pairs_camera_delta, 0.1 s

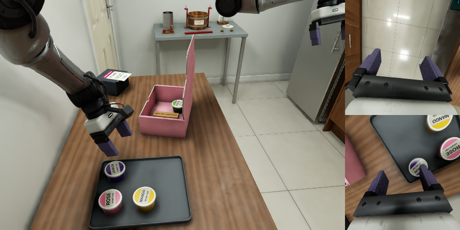R -153 76 673, 40 81 43, -29 56 -78, 75. L 543 -261 808, 19 96 18, -98 19 1, 94. Base. Camera 1401, -1 -82 -58

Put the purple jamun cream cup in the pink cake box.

R: position x=-19 y=+27 z=-25 rotation rx=-0.5 ry=+1.3 rz=-0.9 | L: position x=+0 y=+0 z=+0
